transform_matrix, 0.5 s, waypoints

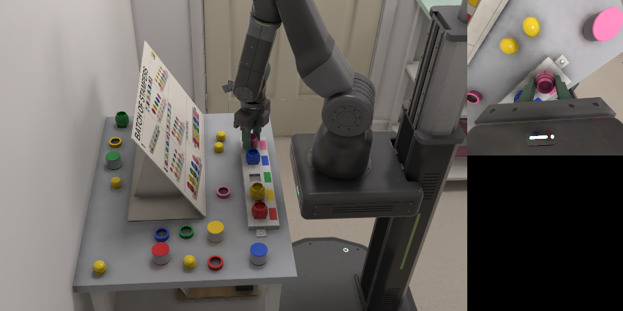R 277 -134 32, 0 0 -100, -62 -79 0, 38. Base. Camera 385 1047 1013, -4 -75 -66, -100 5 0
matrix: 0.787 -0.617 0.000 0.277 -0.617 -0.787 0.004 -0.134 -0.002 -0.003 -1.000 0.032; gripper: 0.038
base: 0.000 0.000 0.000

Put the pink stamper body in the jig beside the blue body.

matrix: 0.785 -0.620 -0.001 0.277 -0.620 -0.785 0.000 -0.133 -0.001 0.000 -1.000 0.031; gripper: 0.055
